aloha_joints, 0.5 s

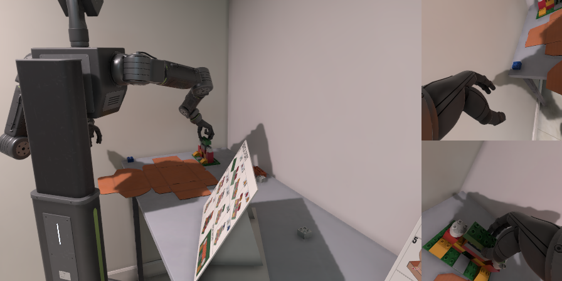R joints 80 32 -115 71 51 -67 113, 617 -282 115, 0 0 -100, 59 -80 0, 27, tips 12 19 104, 19 58 105, 5 58 105, -9 36 47, -18 35 43. L joints -24 13 -6 140 1 -78 14, 342 199 133, 0 0 -100, -100 0 0, 49, tips 13 -8 104, 20 -70 106, 5 -70 105, -8 -34 55, -18 -33 50. Torso joints 825. Base. Camera -952 -772 570, 92 27 -27, 28 -96 0
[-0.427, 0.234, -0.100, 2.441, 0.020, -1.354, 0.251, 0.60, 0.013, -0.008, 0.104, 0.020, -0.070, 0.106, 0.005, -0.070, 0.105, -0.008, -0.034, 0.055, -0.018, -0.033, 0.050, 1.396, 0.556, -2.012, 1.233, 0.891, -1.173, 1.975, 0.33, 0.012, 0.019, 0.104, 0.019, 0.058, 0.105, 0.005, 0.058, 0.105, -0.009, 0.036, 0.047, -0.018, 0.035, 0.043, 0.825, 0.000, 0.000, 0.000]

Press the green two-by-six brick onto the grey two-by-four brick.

[-0.427, 0.235, -0.100, 2.443, 0.021, -1.356, 0.251, 0.61, 0.013, -0.009, 0.104, 0.020, -0.070, 0.106, 0.006, -0.070, 0.105, -0.009, -0.034, 0.055, -0.018, -0.033, 0.050, 1.414, 0.555, -2.047, 1.238, 0.905, -1.155, 1.992, 0.15, 0.013, 0.034, 0.100, 0.019, 0.050, 0.103, 0.005, 0.051, 0.103, -0.009, 0.035, 0.047, -0.018, 0.035, 0.043, 0.824, 0.000, 0.000, 0.000]
